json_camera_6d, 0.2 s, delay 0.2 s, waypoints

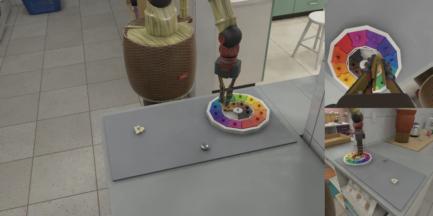R 258 -37 1390, 5 80 60, -91 -21 35, 9. Base. Camera 922, -6 -79 -60
{"arm": {"position": [0.258, -0.037, 1.390], "rotation": [-0.408, 0.564, -0.718, -0.912, -0.211, 0.353], "gripper": 0.009}, "base": [0.000, 0.000, 0.000]}

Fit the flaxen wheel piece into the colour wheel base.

{"arm": {"position": [0.277, -0.022, 1.400], "rotation": [-0.312, 0.588, -0.746, -0.948, -0.144, 0.283], "gripper": 0.006}, "base": [0.001, 0.000, 0.000]}
